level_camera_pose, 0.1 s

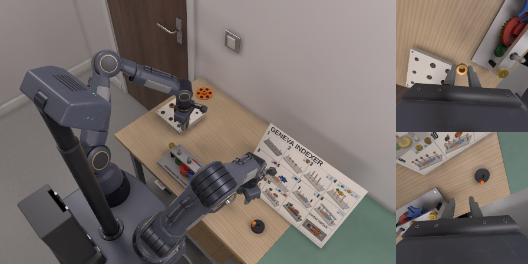R 180 1151 587, 0 100 0, 37 0 -93, 34. L -54 1172 950, 0 100 0, -43 0 -90, 27. Base. Camera 1292, 0 79 61, 100 0 0
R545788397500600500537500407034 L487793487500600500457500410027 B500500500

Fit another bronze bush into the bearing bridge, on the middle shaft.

L489789475500600500457500410000
